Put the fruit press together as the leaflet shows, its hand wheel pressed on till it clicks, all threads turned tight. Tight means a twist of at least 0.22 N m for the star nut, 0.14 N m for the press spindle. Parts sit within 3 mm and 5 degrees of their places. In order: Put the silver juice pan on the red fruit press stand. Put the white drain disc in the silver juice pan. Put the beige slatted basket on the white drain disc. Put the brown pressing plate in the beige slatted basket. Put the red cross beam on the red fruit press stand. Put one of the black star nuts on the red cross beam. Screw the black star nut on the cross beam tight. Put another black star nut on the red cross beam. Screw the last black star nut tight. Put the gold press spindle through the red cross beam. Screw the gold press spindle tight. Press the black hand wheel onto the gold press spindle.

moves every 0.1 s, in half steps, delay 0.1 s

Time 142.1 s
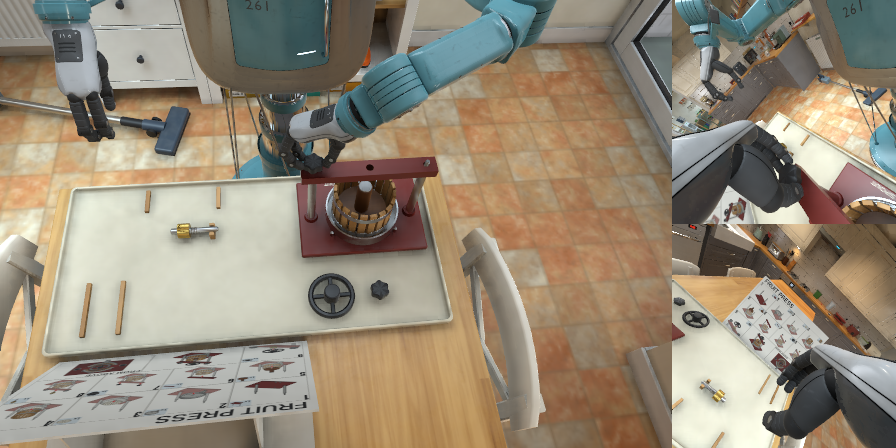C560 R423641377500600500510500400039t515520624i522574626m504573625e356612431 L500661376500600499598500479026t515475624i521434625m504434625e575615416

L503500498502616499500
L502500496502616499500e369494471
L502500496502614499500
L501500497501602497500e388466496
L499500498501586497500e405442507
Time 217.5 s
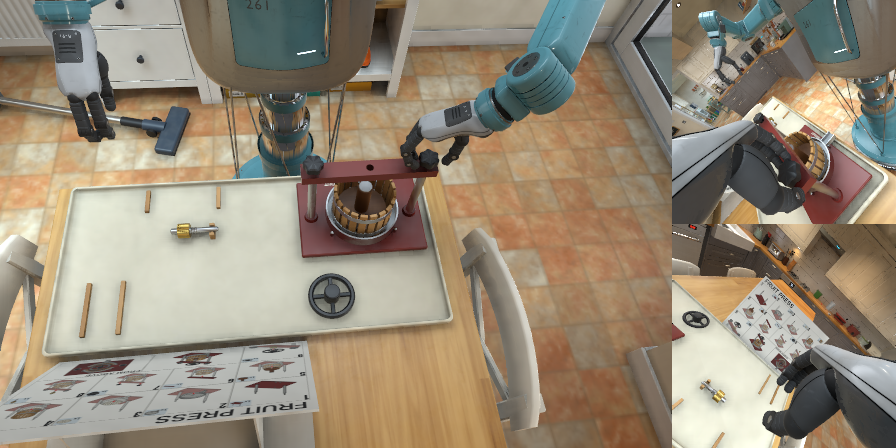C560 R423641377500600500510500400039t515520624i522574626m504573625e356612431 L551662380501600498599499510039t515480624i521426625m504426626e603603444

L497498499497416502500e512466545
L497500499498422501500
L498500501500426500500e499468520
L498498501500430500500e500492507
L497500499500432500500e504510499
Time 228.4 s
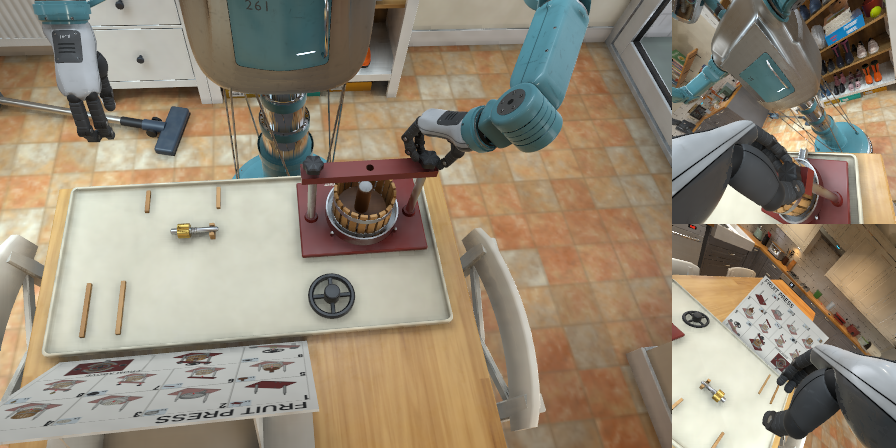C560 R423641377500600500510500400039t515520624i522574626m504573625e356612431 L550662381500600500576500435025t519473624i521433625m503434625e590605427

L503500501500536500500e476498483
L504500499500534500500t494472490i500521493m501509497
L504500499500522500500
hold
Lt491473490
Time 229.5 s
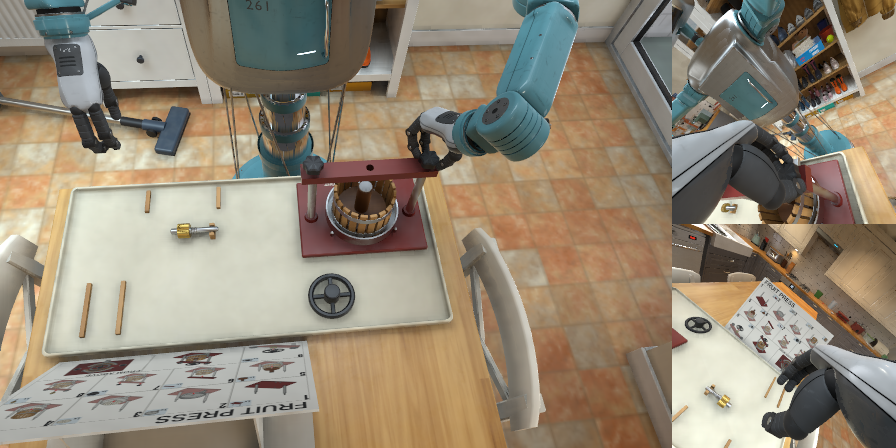C560 R424647374511599501509500400044t515517624i522576626m504576625e354616434 L551662381499600500558501419025t521473624i522433625m503433626e584605423

R519626453505502433500 Lt499502500i500498500m500498500
R519626453505502433500 L500498500499496498500t499503500i500498500m500498500
R516622460504504439500 L502482499500474500500t496506500i500495500m501494500
R515614465502504446500 L505462497500448500500t495505500i500495499m501495499e530478530
R511598473500504461500 L516450492500426500500i500497500e542474544
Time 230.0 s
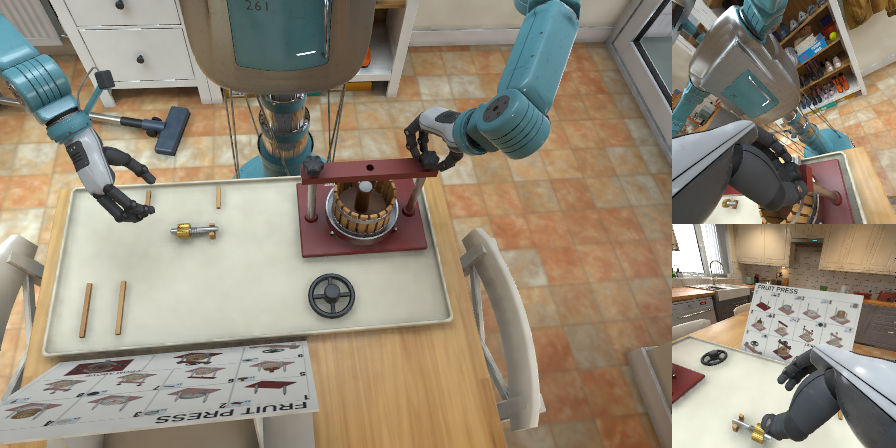C560 R431677363561579506508501400046t515516624i522577626m504577625e352628439 L551661380500600500563500423033t521477624i522429626m503429626e586605424

R504580481499504477500 L527450486500414500500t497501501m501499500e549476554
R502550489499502488500 L541454479501410502500e552494554
L550456473501410502500
L554458473500410500500t499500500
L554458473500410500500
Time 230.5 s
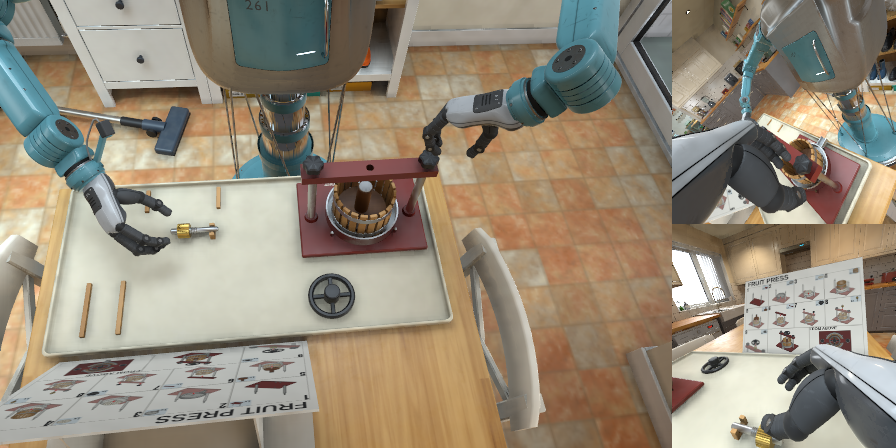C560 R434693359576565506507500400046t515516624i522577626m504577625e356638436 L559649376500600500599500487040t516480625i522426626m504426625e597601437

L553458471498408501500
L555460470498410501500e523478552
L551462472500414500500
L544464475500424500500
L528476484500450500500
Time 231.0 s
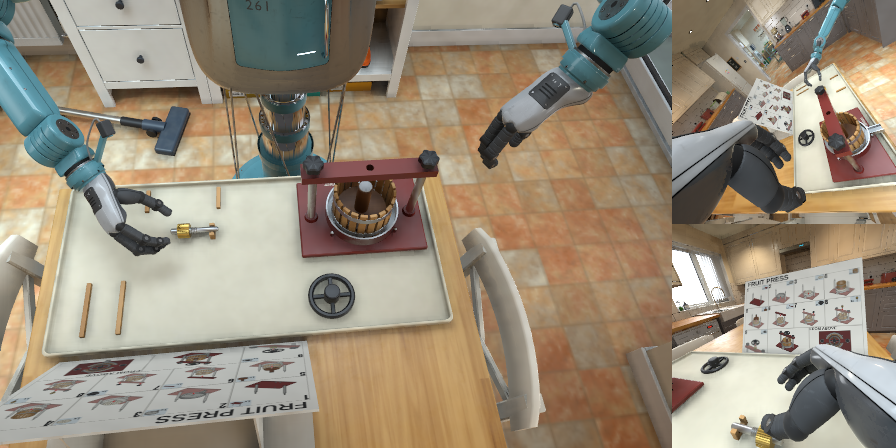C560 R434693359576565505507500400046t515516624i522577626m504577625e356638436 L573638368500600500578500563040t515480625i522426626m504426626e605596451

hold
R500502500
hold
hold
R508508512499498498500t500504500i500496500m500496500
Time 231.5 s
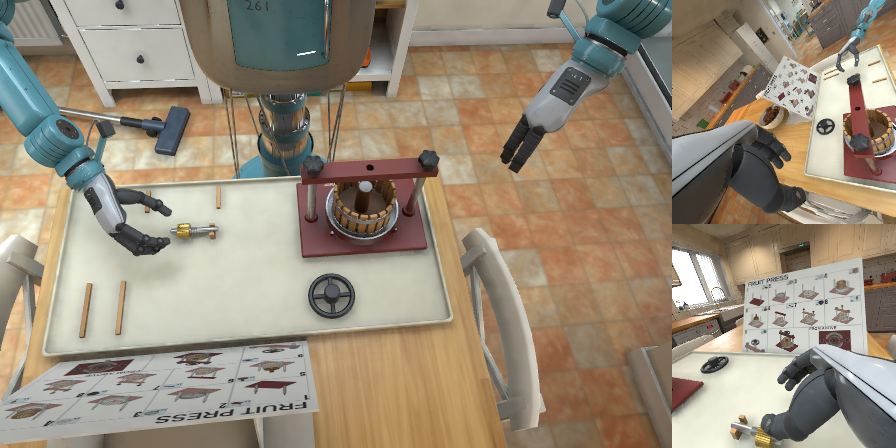C560 R434693359576565505507500400046t515516624i522577626m504577625e356638436 L576635366500600500562500578040t515480625i522426626m504426626e605595453

R519516524499496498500t500509499i499494499m500498499
R524522527500494500500t500502500i500497500m500498500
R522522526500494500500t500505500i500496499m500498500
R514530517t501514497i500490498m500494499
R506540508t500501500i500499500m499500500
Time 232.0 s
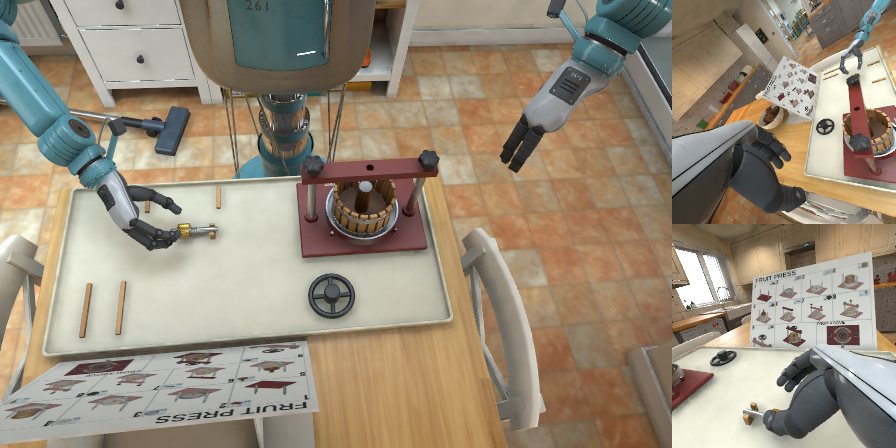C560 R438697364576564508510499401037t515521624i521572625m504575625e356640436 L576635366500600500563500578040t515480625i522426626m504426626e605595453

R500544500t500495501i500504501m500501501
R500540500t499491502m500502501
R500526500
hold
hold
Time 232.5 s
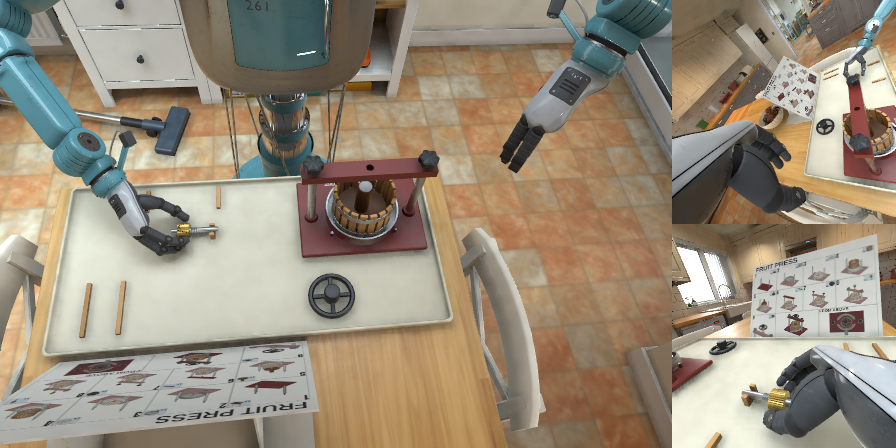C560 R438707365576564508511500401037t515521624i521573625m504574625e358647437 L576635366500600500563500578040t515480625i522426626m504426626e605595453

hold
Rt500506500i500495500m500495500
hold
Rt500506500i500495500m500495500
Rt500505500i500494500m500495500
Rt500504500i500495500m500495500
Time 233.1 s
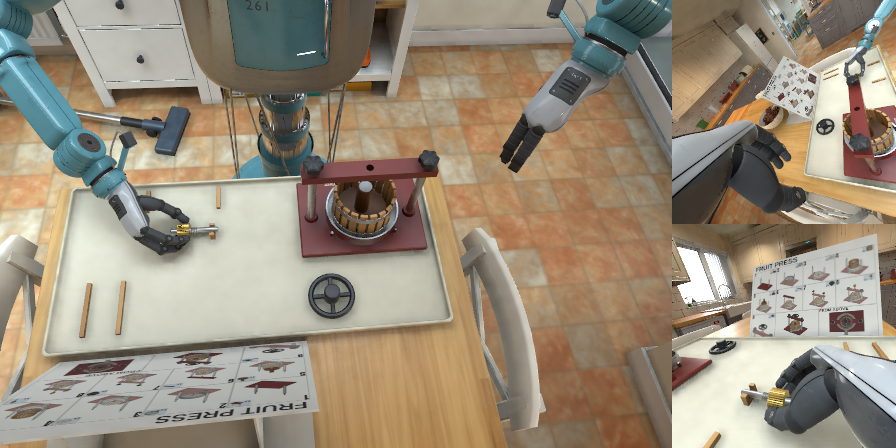C560 R438707365576564508511499401028t515526624i521568626m504569625e358647437 L576635366500600500563500578040t515480625i522426626m504426626e605595453

Rt500499500i500499500m500495500
Rt501507498i500495498m500498499
Rt502520494i499488496m500495498
Rt503531488i499481493m500492496
Rt503532487i499480493m500490496
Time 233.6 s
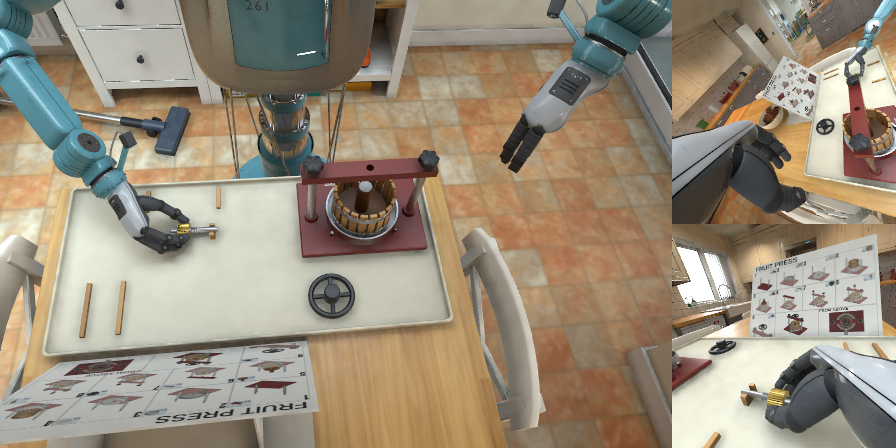C560 R438707365576564508511499401023t515528624i521565625m504566625e358647437 L576635366500600500563500578040t515480625i522426626m504426626e605595453

Ri499479492m500489495
Rt503530488
hold
hold
R500476500
R500446500
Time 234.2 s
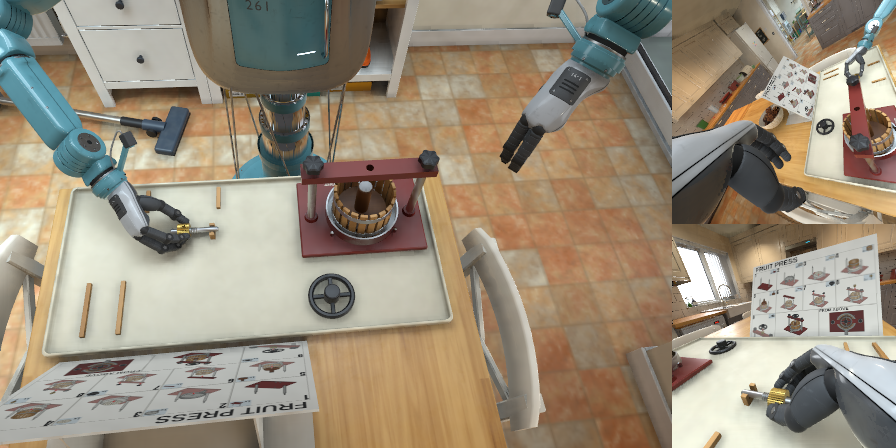C560 R438707365576564508511500401020t516530624i522564625m504566625e358647437 L576635366500600500563500578040t515480625i522426626m504426626e605595453

R499410498500498500500
R500386500
R500374500
R503374501e483442511
R514374503499496506500e491452504
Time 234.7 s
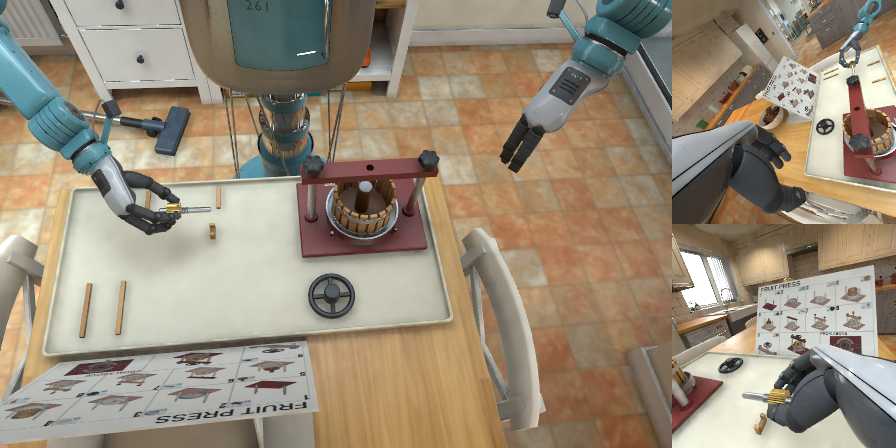C560 R438684365576564509511500401020t515530624i522563625m504566625e353633438 L576635366500600500563500578040t515480625i522426626m504426626e605595453

R529376504499488513500
R555388506495476525500
R582400507492464537500
R607422512484456547500
R622444516478450553500e597450383
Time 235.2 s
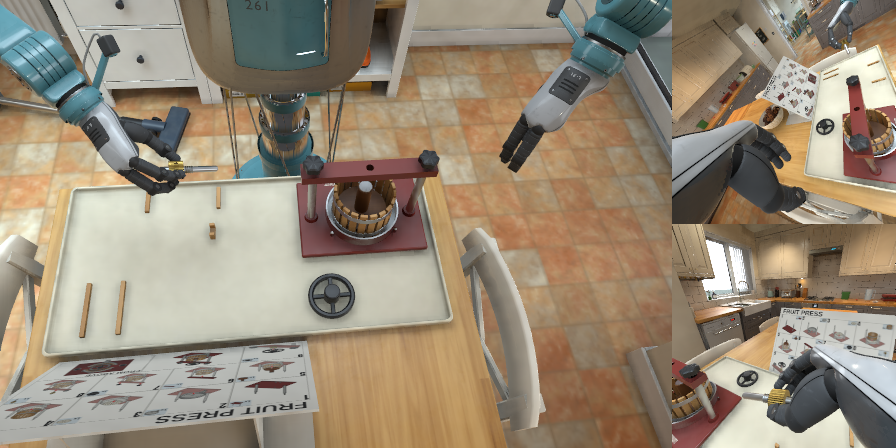C560 R448654367562577517527500404020t514530624i522563625m504566625e357623430 L576635367500600500563500578040t515480625i522426626m504426626e605595453

R629460519471446556500
R631466522464444554500
R631472525461444549500
R630472527456444545500e640436443
R628472529449444539500e639438463
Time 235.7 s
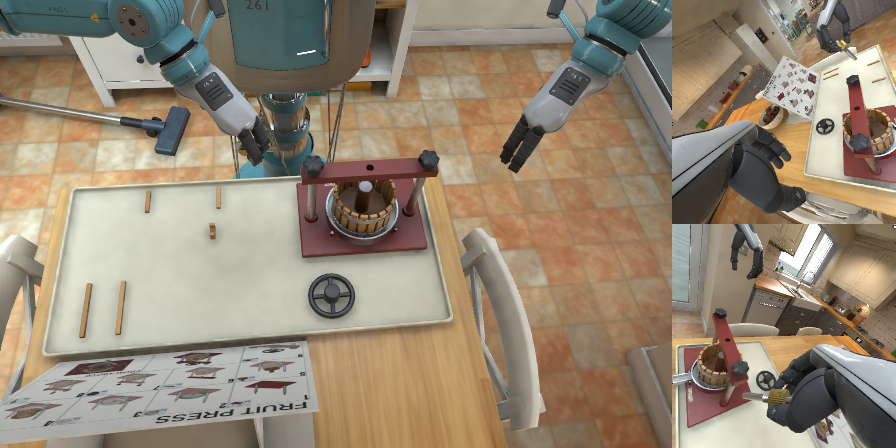C560 R479644371510599509569499428020t514530624i522563625m504566625e387610403 L576635366500600500563500578040t515480625i522426626m504426626e605595453

R627474530446444534500e633448479
R624480529444446528500e621458493
R618486528443448522500e609464503
R608504528444450514500e591484506
R595522525451454509500e575504504
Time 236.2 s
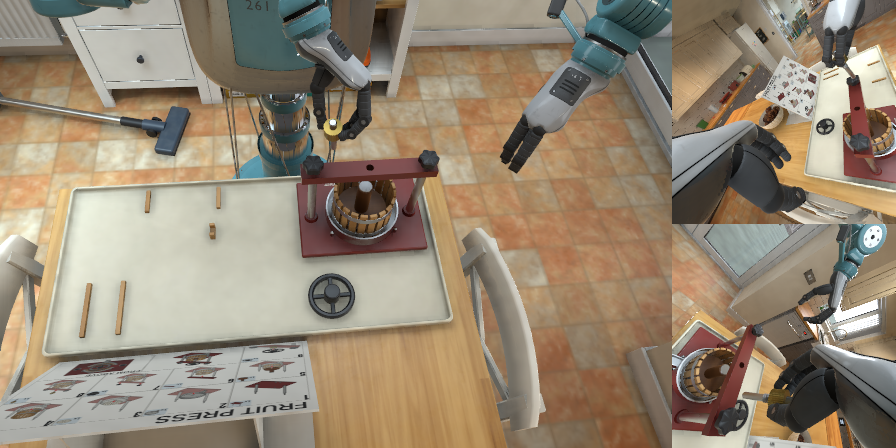C560 R511638377487591460595500470020t515530624i522563625m504566625e421596398 L576635366500600500563500578040t515480625i522426626m504426626e605595453

R562542516467470505500e548520499
R529552507486486500500e521526495
R508538502496494498500t505531487i498481493
R500516500
hold
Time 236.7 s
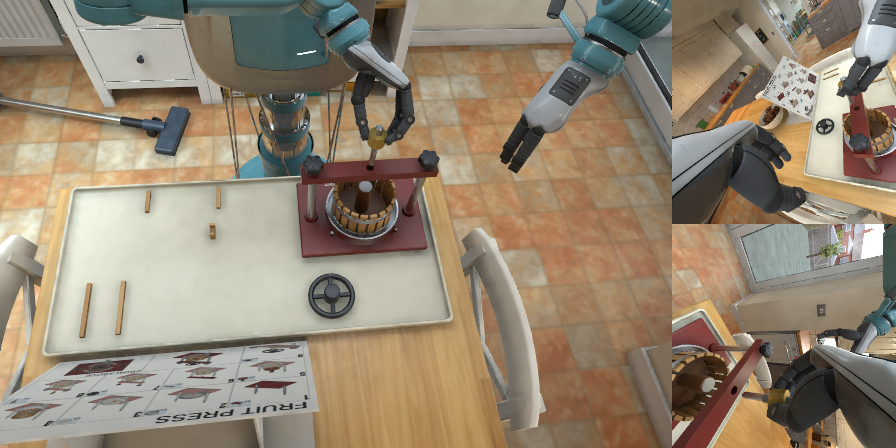C560 R525647379495577436600500493020t515530624i522563625m504566625e433600398 L576635366500600500563500578040t515480625i522426626m504426626e605595453

hold
hold
hold
hold
R500508500508500497500
R500518500515500497500
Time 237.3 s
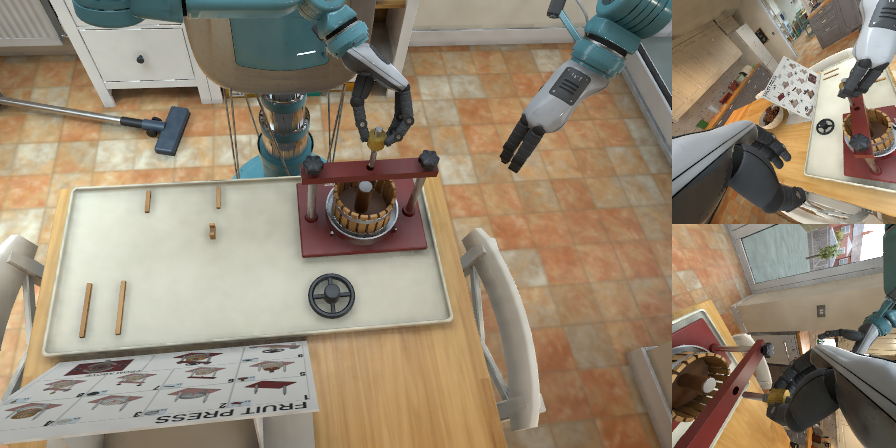C560 R525647379496577436600499493020t515530624i522564625m504566625e432600398 L576635366500600500563500578040t515480625i522426626m504426626e605595453

R499526498
R499530498504500499500
R500540500
R500546500
R500540500
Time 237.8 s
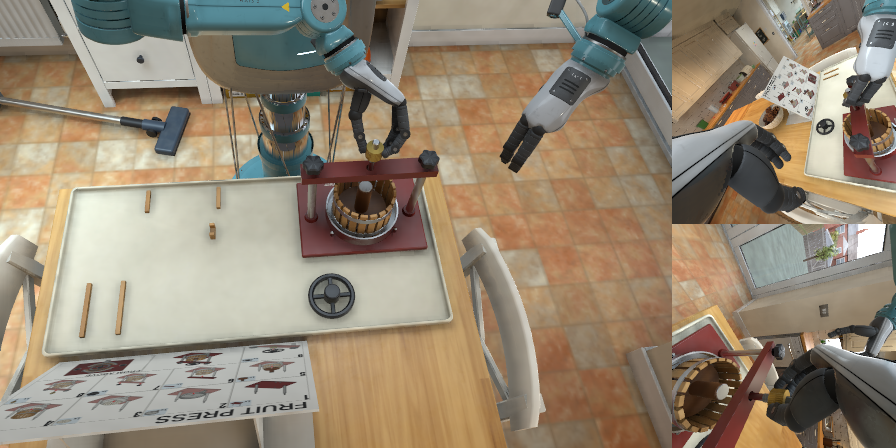C560 R525656379497581442600499493020t515530624i522564625m504566625e431605397 L576635366500600500563500578040t515480625i522426626m504426626e605595453

R500528500
R499514503
hold
R502504499
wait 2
Rt502516495i499490497m501494498 Lt500503500i500497500m500497500
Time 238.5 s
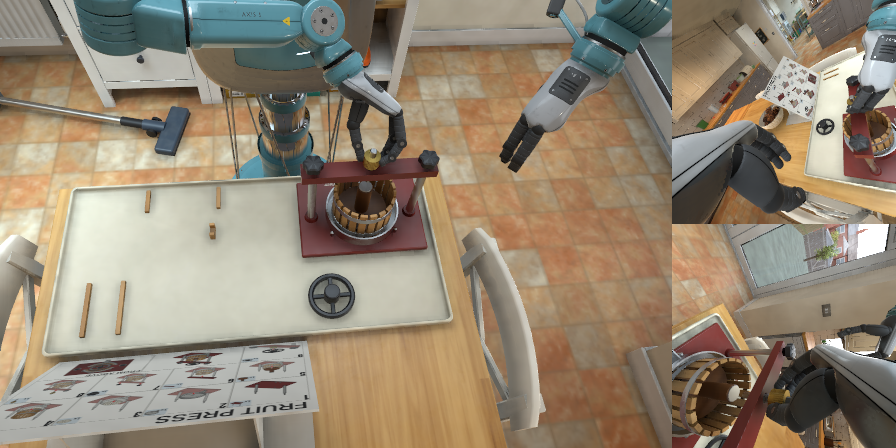C560 R525661379497581441600499493020t516530624i522563625m503565625e432610396 L576635367500600500563500578040t515480625i522426626m504426626e605595453

Rt501500500i500499500m500499500
Rt500499500i500501500m500501500
Rt500499500i500502500m500502500
Rt500499500i500503500m500503500
R500498500t500499500i500503500m500503500 L496500501500494500500
R501482512t500492500i500508500m500508500 L479504505500468500500
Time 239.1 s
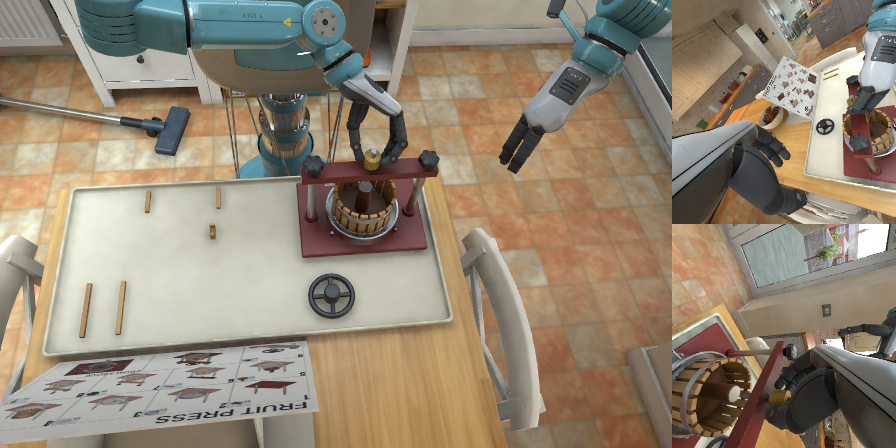C560 R525661379497581442600499493026t515526624i522566625m504568625e432610396 L576635366500600500562500578045t515483625i522423626m504423626e605595453

R499464523t500488500i499509500m500508500 L461506510500440500500e500470529
R490448524503504501500t500492500 L449506513500426500500e493458524
R480438516504510499500t500497500i499504500 L446504513498424501500e489470505
R461444507507516500500 L445506511498422501500e486486483
R430462497512528499500e452468504 L445508511500416500500e479494459
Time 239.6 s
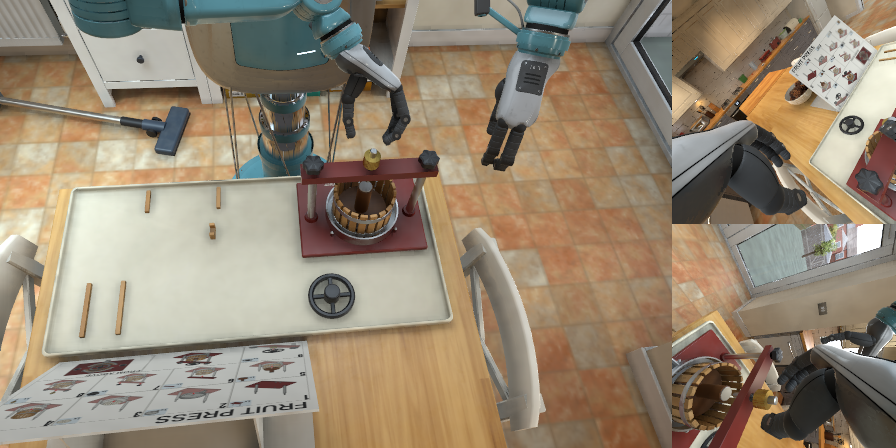C560 R522650384495582443599498488045t515517624i521576625m503576625e431603397 L565636369500600500512500599045t515483625i522423626m504423626e604588457

R402476492517540496500e431478501 L440508512500412500500e457476440
R386486488520546494500m501500500e417486503 L435506511498406501500
R379490486522548493500e410496506 L433506512498404501500
R379492486520548491500e406502511 L434508513500402500500
R379494486519548489500e401502519 L434510513500402500500
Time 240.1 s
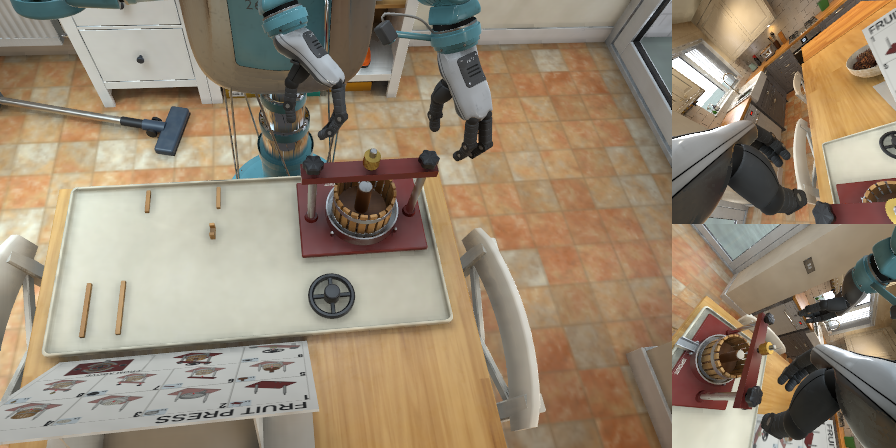C560 R495645382482591462588498453044t515517624i521576625m504577625e413599398 L549638372500600500436500577045t515483625i522423626m504423626e591580442

R377494487519548489500 L432512515500402500500e377476429
R374494486518548488500 L432512515500402500500e378488438
R376494488515550487500 L432516515500402500500e385504445
R376494488514550485500 L436522512500406500500
R377492487512548482500 L449532511500424500500
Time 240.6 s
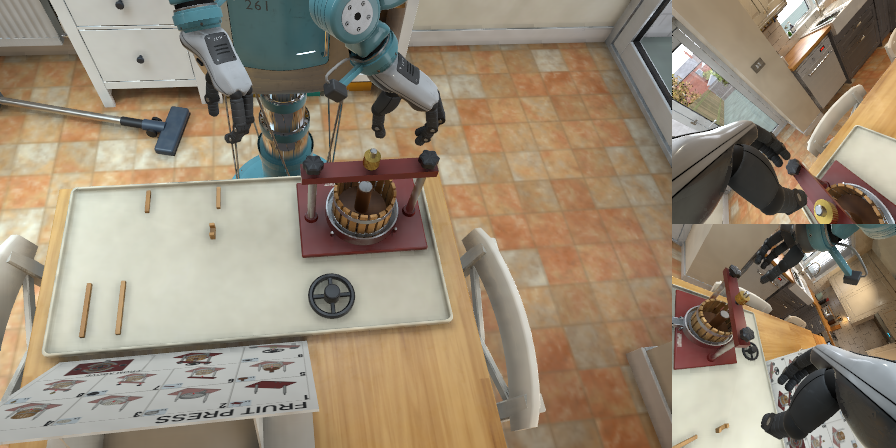C560 R463643380482597485560499420044t515517624i521576625m504577625e386600406 L532642376500600500400500499045t515483625i522423626m504423626e560575425

R376494488512548482500 L464538508500446500500
R376494488509548482500 L482526505500472500500
R380494490508546483500 L494510502500490500500
R393494493506542484500
R416496494504532488500
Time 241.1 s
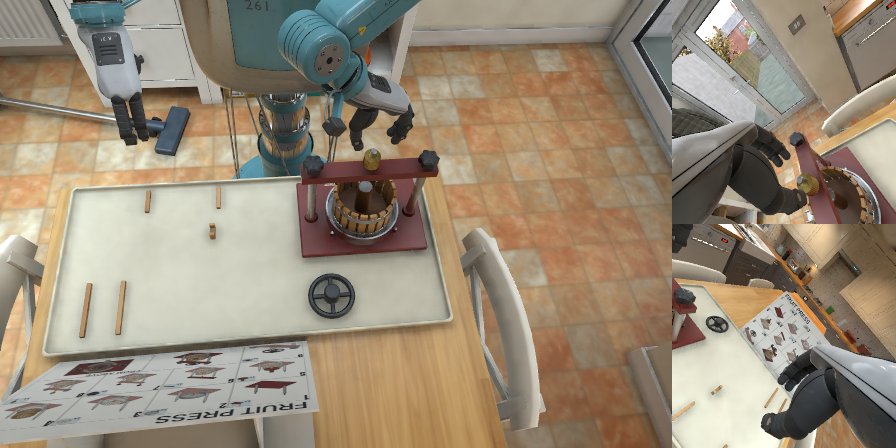C560 R431642377496600499522500402044t515517624i521576625m504577625e362607424 L525648378500600500406500465045t515483625i522423626m504423626e549581418

R453498496500518493500
hold
hold
R502500499501500502500
hold
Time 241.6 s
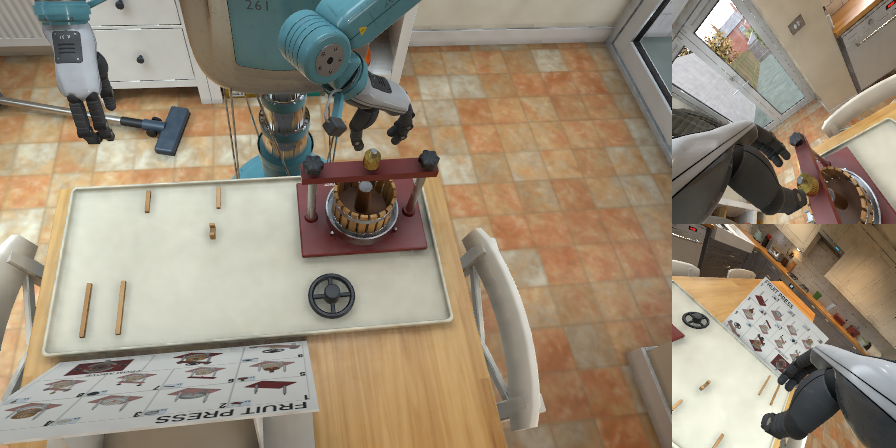C560 R423641376500600499510499401044t515517624i521576625m504577625e355610432 L525648378500600500406500466045t515483625i522423626m504423626e549581418

L500502500t500497500i500504500m500504500
L500518500t500493499m500502499
L502532499t501483497i499510498m500505499
R500500500 L501540497t500496499i499503499m500502499
L500538500t500504500i500499500m500501500
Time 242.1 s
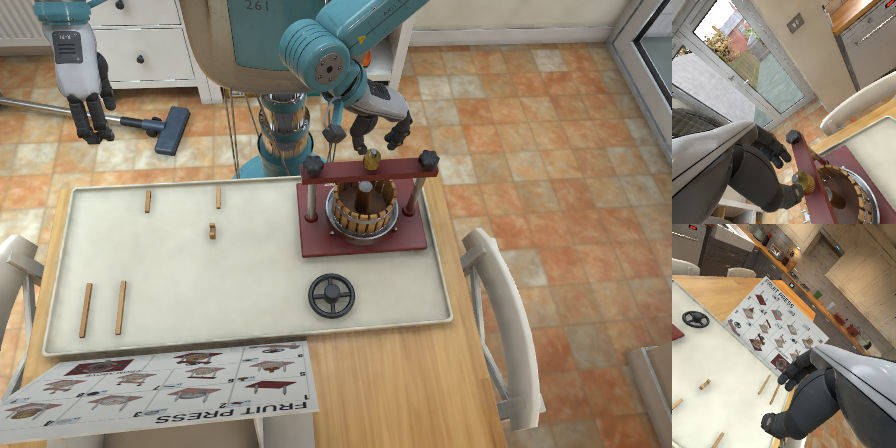C560 R423641376500600500510500401044t515517624i521576625m504577625e356610432 L525652377500600500406500466029t516473623i521430625m504427625e549583417

L500536500
L500532500t500505501
L500520500
hold
hold
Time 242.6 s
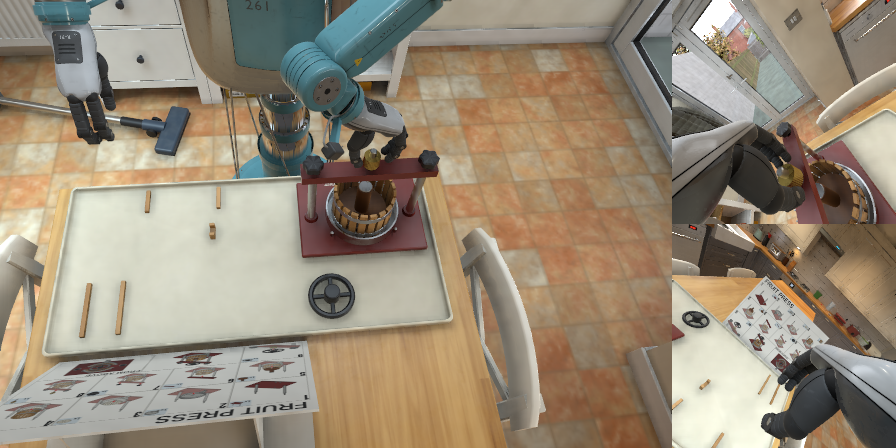C560 R423641376500600500510500401044t515517624i521576625m504577625e356610432 L525660377500600500406500466038t515480624i521427625m504427625e549587415

Lt500499500
Lt500495500i500504500m500504500
L500500500498502501500
Lt500495500i500504500m500504500
L500500500500502500500t500496500i500504500m500504500
L500500500502502499500t500496500i500504500m500504500
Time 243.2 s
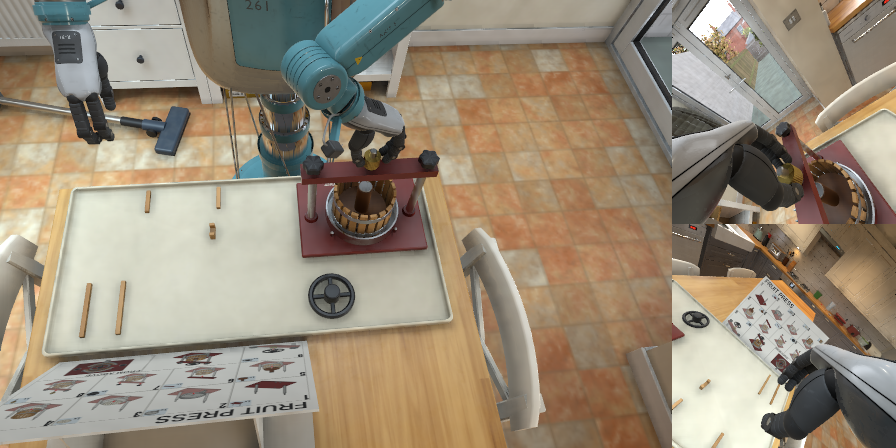C560 R423641376500600500510500401044t515517624i521576625m504577625e356610432 L525660377500600499406500467029t515475624i521431625m504431625e550587415

L500500500500504500500t500501500i500504500m500504500
Li500504500m500504500
L503500501500504500500i500499500m500504501
L500500500500508500500i500499500m500504500e498492504
Re499494503 L499500498500518500500m500502500
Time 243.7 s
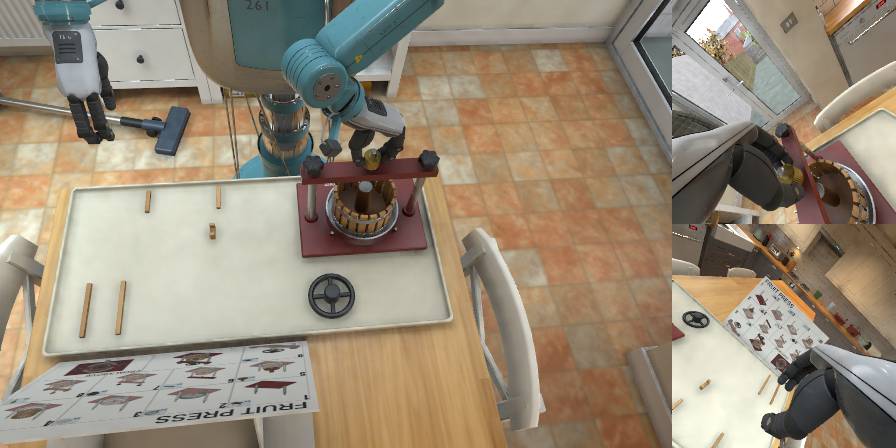C560 R423641376500600500510500401044t515517624i521576625m504577625e356610432 L526660377500600500405500470025t515476624i521435625m504437626e550586415

L499500498500554500500t500491498i500506499m500502499
L500500500500594500500t501485497i499510498m500504498e546482517
L500500500500614500500i499510498
L500500500500618500500t500484496i499509497m500505498
L500500500500618500500t500482494i500511496m500506497
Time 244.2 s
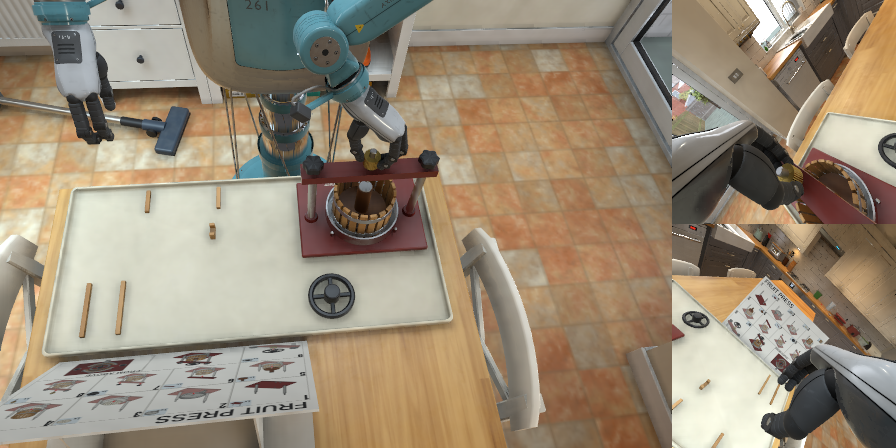C560 R423641376500600500510500401044t515517624i521576625m504577625e356609433 L525660377500600500407500537021t517474624i521437625m504437625e557582419

L500500500500618500500t500480494i500512496
L501500502500618500500t500478493i500513495m501507497
L501500502500618500500e604520557
L501500502500614500500
L501500502500610500500e578528554
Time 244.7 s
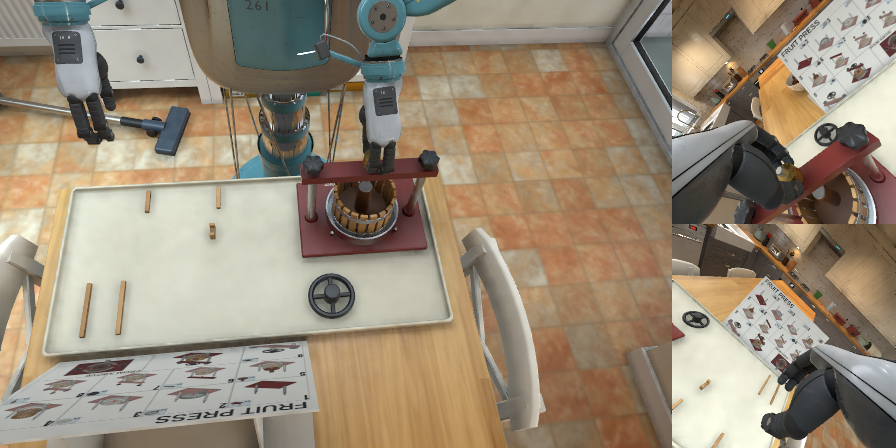C560 R423641376500600500510500401044t515517624i521576625m504577625e356609433 L525660377500600500488500599020t517473624i522437625m504437625e581584430

L503500501501598502500
L503500501501584502500
L502500499501576502500
L502500499498574501500e528554502
L502500499498574501500e526578492
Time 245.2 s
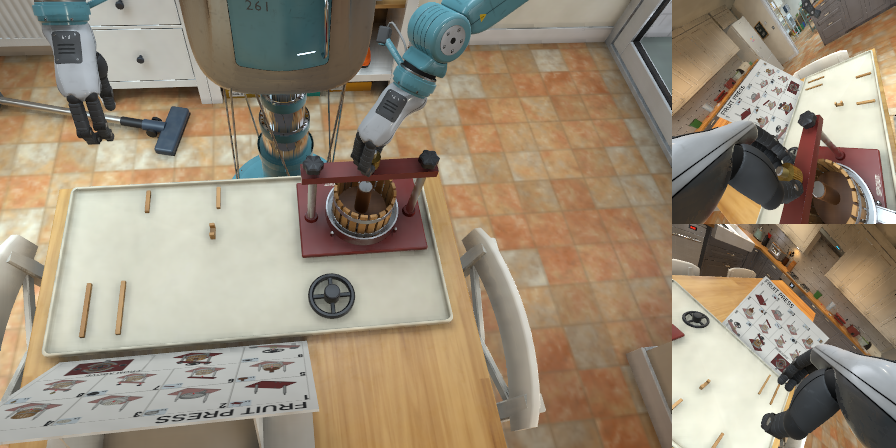C560 R423641376500600500510500401044t515517624i521576625m504577625e356609432 L525660378501600500564500577020t517472624i522437625m504437625e595591439

L502500499501576502500e515592480
Re498500501 L502500499502584499500t499479493e497594468
L503500498502598499500
L503500498503610501500
L502500499501616502500
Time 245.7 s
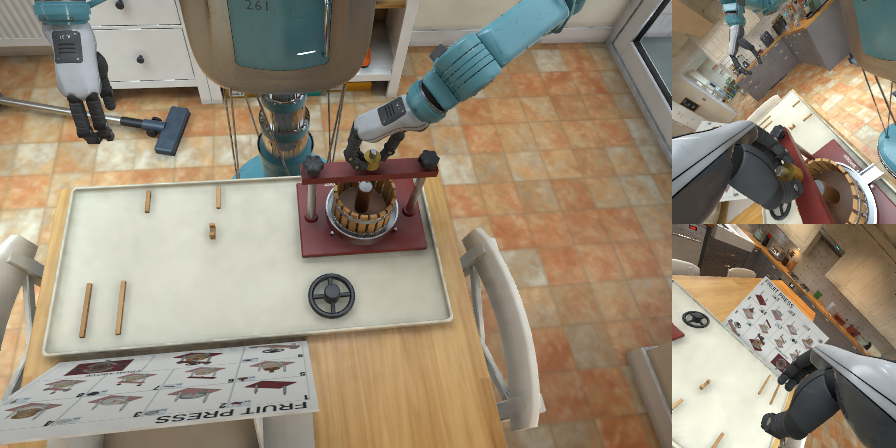C560 R423641376500600500510500401044t515517624i521576625m504577625e356609432 L525660378501600499599499510020t517472624i522436625m504437625e596611433

L502500499500618500500
L501500497502620499500e403500433
L501500497502620499500e394484437
L501500497501620497500
L499500498501618497500e402474463
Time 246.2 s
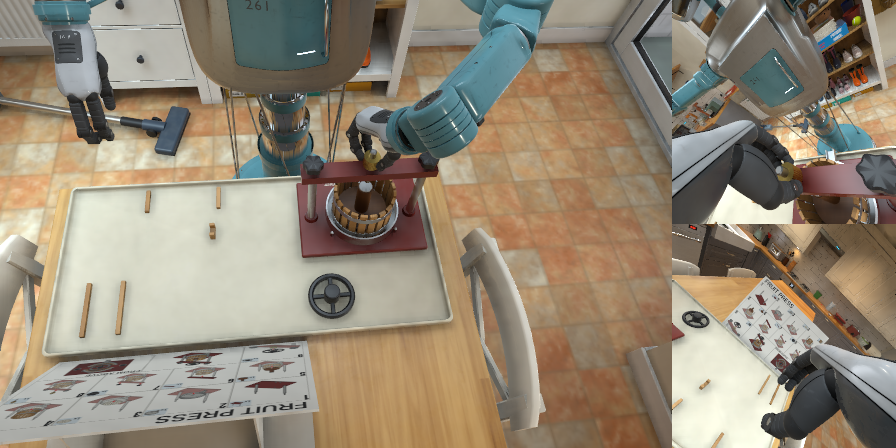C560 R423641376500600500510500401044t515517624i521576625m504577625e356609432 L525660378499600500557500418020t516472624i522436625m504437625e575614416

L499500498501618497500e408446475
L499500498501598497500e431448487
L500498500501554497500
hold
hold
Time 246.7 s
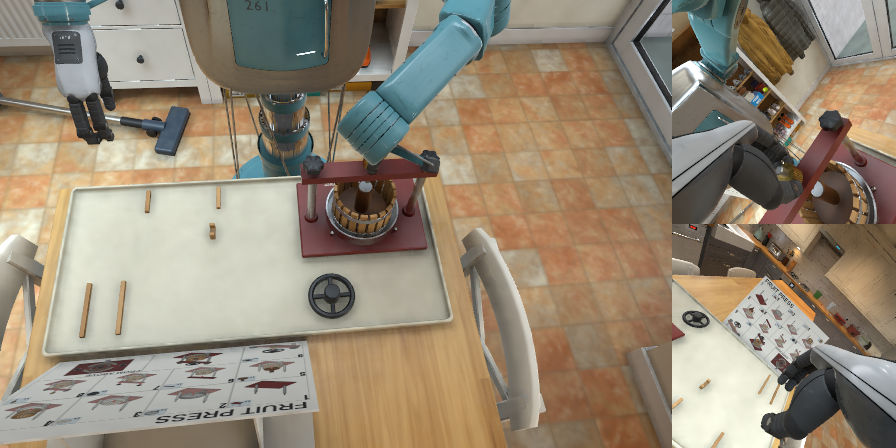C560 R423641376500600500510500401044t515517624i521576625m504577625e356609432 L525660378499600500484500401020t516472624i522437625m504437625e557606410

Lt498486496i498511497m500507498
Lt498487496i498510497m500506498
hold
Lt499492498i500505498m500503498
L499500498500498500500t500499500i501501500m500501500
L499500498500494500500t501500500i501499500m500499500
L499500498500490500500t501501500i500499500m500498500
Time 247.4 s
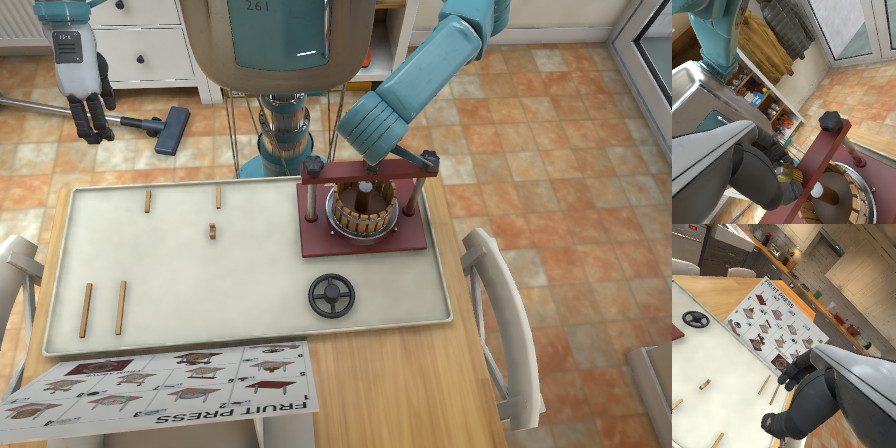C560 R423641376500600500510500401044t515517624i521576625m504577625e356609432 L525660378500600500485500401023t516474624i522436625m504436625e557606410

L500500500498468501500t500502500i500498500m500498500
L500500500497426499500t500503500i500498500m500498500e544502511
L500500500500394500500t500504500i500495500m501494500
L500500500501382502500i499494500e586494533
L499500503501382502500t499501500i499496500m500496500
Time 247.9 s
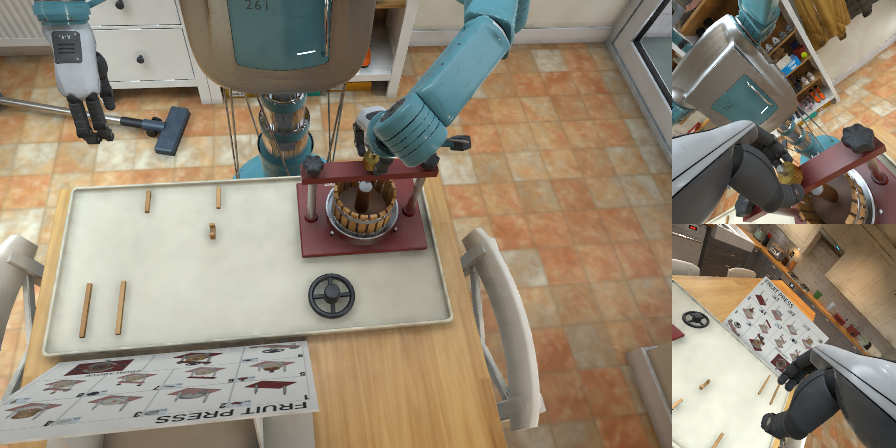C560 R423641376500600500510500401044t515517624i521576625m504577625e356609433 L525660377500600499541499409031t516477624i522431625m504431626e565607412

L499500503501380502500i499499500m500499500
Re500502500 L500500500501380502500e596482566
L502498499499380503500
L500498500498384501500e566462569
L498500501499392503500
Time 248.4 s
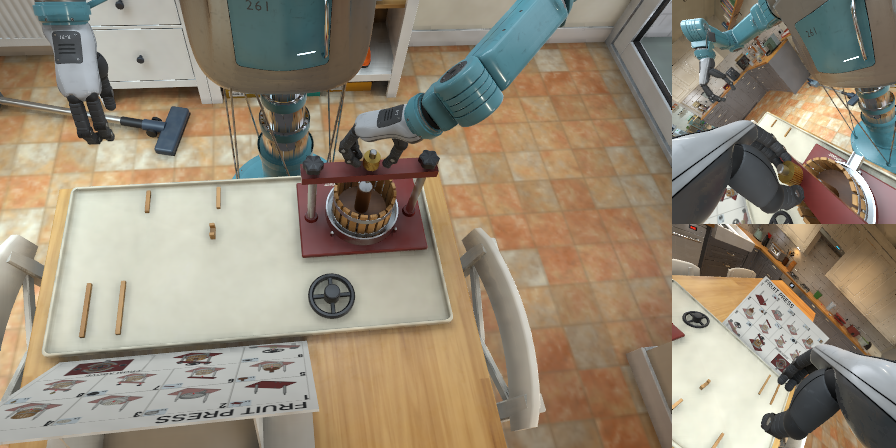C560 R423641376500600500510500401044t515517624i521576625m504577625e356609432 L525660377501600500600499493034t515478624i521429625m504428626e588603427

L498500501499402503500e519436550
L498500501499420503500
L498498501498438501500
L500500500500448500500
L500500500500450500500
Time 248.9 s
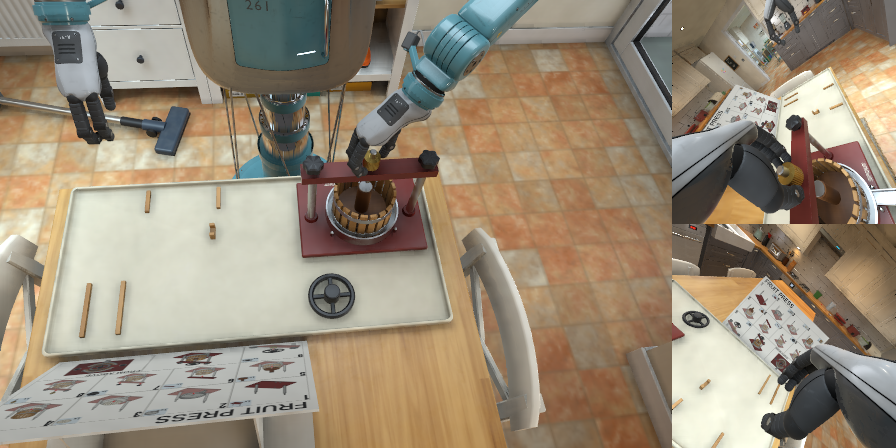C560 R423641376500600500510500401044t515517624i521576625m504577625e356609432 L525660377500600500578500562034t515478624i521429625m504428626e592587438

L500500500500450500500e447428507
L500498500500450500500e465458505
L500500500501450502500e489490498
L502500499500450500500e504514492
L501498497500450500500e513526487
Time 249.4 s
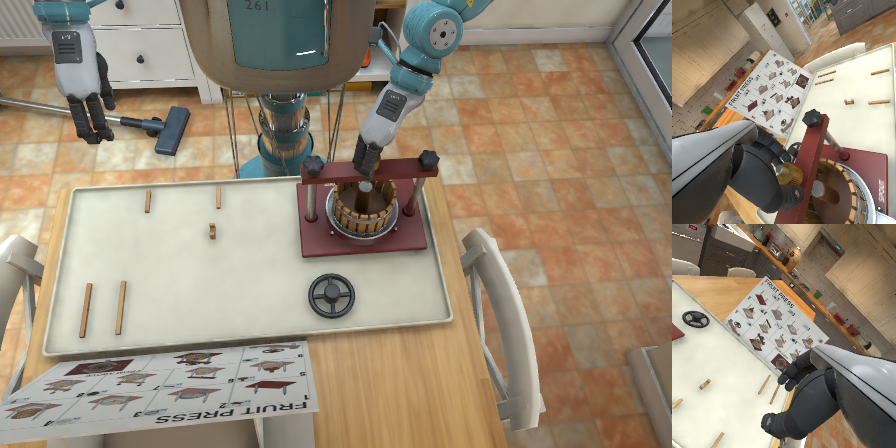C560 R423641376500600500510500401044t515517624i521576625m504577625e356609432 L525660378500600500544500590034t515478624i521429625m504428626e583574440

L499500498500438500500e509538474
L499500498500412500500e494546456
L502500499498390501500
L502500499498382501500
L499500498500380500500
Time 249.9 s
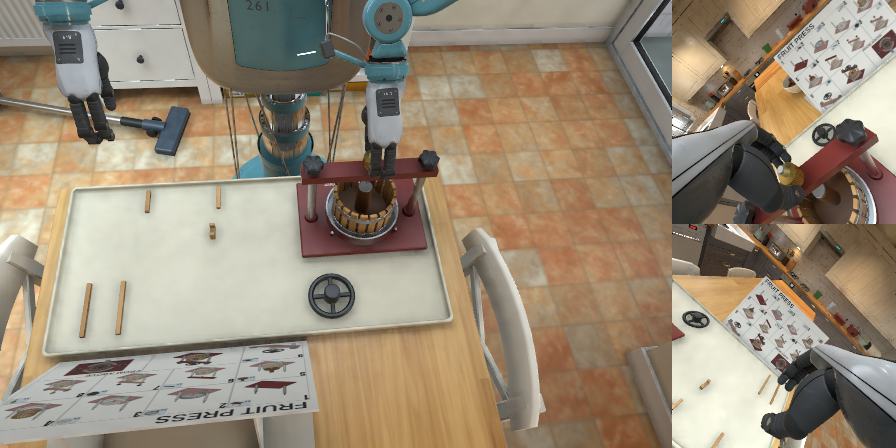C560 R423641376500600500510500401044t515517624i521576625m504577625e356609432 L525660377499600500472500596034t515478624i521429625m504428626e581582432

L498500501502380499500e397494449
L500500500502380499500
L501500502502380499500
L501502502502380499500e429526466
L498502501502382499500
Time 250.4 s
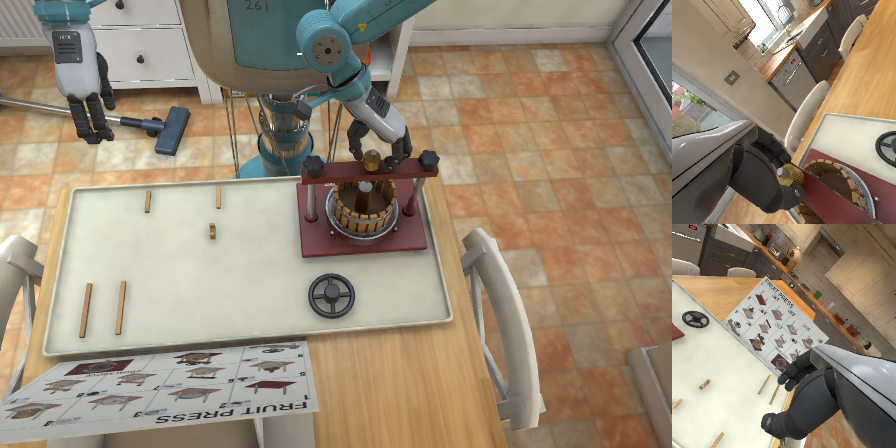C560 R423641376500600500510500401044t515517624i521576625m504577625e356609432 L525660377499600500402499520034t515478624i521429625m504428626e559583419

L498500501500404500500
L500500500500448500500
hold
hold
hold
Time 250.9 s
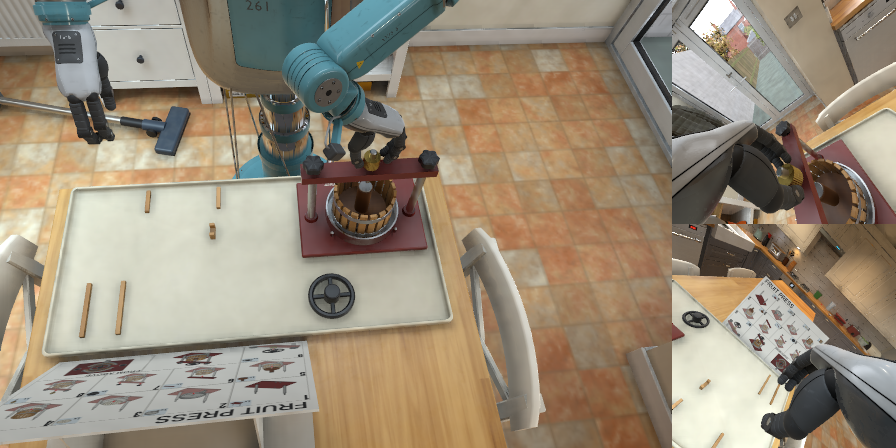C560 R423641376500600500510500401044t515517624i521576625m504577625e356609432 L525660377499600500406499465034t515478624i521429625m504428626e550588414

Lt500498500i500502500m500503500
L500500500500504500500t500496500i500505500m500506500
Lt500496500
Lt500496500i500505500m500506500
L500500500500502500500t500501500i500505500m500506500
Li500505500m500506500
